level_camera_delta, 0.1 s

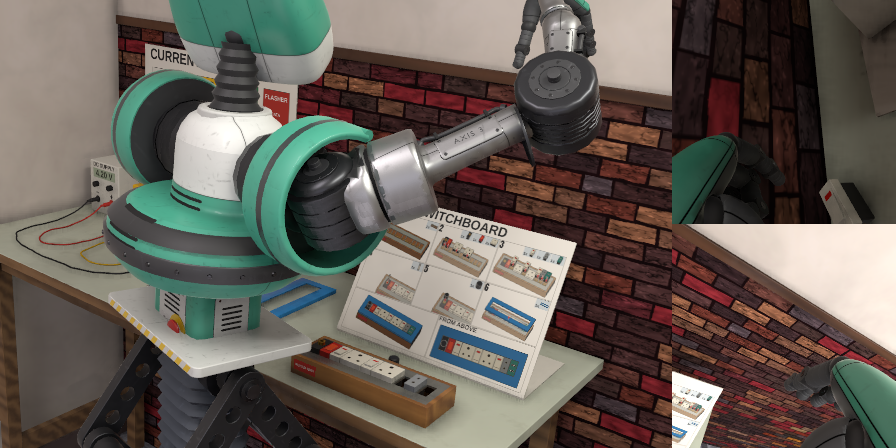R 332 138 1313, 0 100 0, 80 0 60, 96, tips 15 -12 123, 21 106 124, 4 106 125, -13 107 122, -28 104 102. L 125 666 1825, 2 85 52, -100 0 5, 44, tips 15 -6 124, 15 -87 125, 6 -43 74, -10 -40 66, -21 -39 60. Base. Camera 744, 2 31 95, 100 -6 0

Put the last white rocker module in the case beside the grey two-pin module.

R499500500 L502508499501500500499t500500500i500500499m500500500r500500499l500500500 B500500500
